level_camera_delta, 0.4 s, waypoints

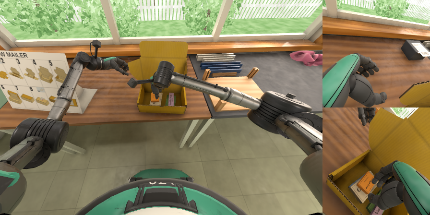R -27 407 372, 2 100 1, -23 0 97, 23, tips 15 28 125, 21 66 126, 4 66 125, -13 66 122, -28 68 109. L -202 393 549, 76 66 1, 8 -8 -99, 52, tips 15 -13 124, 21 -80 126, 4 -80 125, -12 -81 121, -27 -83 109. Base. Head 0 48. Camera 1295, 0 82 58, 100 0 0

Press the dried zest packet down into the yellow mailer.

R485542511496496500501t500500500i500500500m500500500r500500500l500501500 L503501507501499501501t500501500i500500500m500500500 B500500500 E500500
